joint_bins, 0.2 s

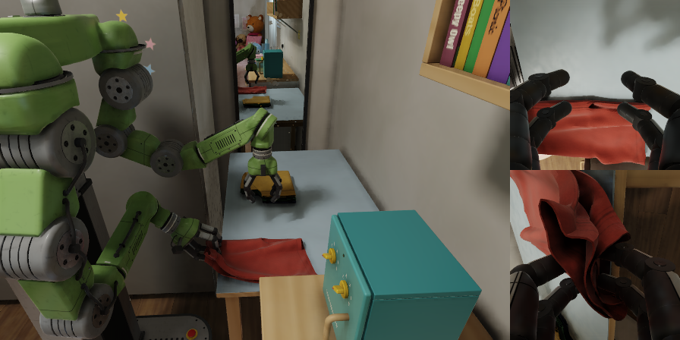R joints -83 -29 22 107 96 111 42, 298 40 791, 74 0 -67, -67 0 -74, 1, tips 18 -11 144, 18 6 142, -18 8 142, -18 -8 143. L joints -2 -26 79 64 111 159 -67, 450 183 888, 0 0 -100, 100 0 0, 50, tips 19 33 146, 18 -33 146, -18 -33 147, -18 33 146. Torso joints 675. Base. Camera 407 -654 1444, 2 88 -48, 100 -4 -2

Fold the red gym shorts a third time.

134 126 132 134 129 128 120 0 128 128 128 128 128 128 128 128 128 128 128 128 128 128 128 128 128 128 128 101 128 128 128 128 128 128 128 128 128 128 128 128 128 128 128 128
